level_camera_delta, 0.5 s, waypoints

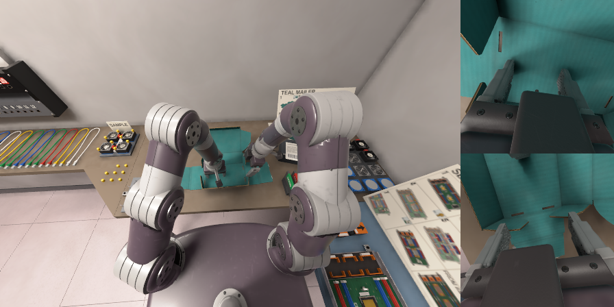R 85 606 409, -25 96 15, -8 -17 98, 93. L -73 679 398, -2 98 20, 99 0 10, 70. Base. Head -5 52. Camera 1546, 0 79 62, 100 0 0

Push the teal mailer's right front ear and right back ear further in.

R497515519499500500501 L499507501499500500501 B500500500
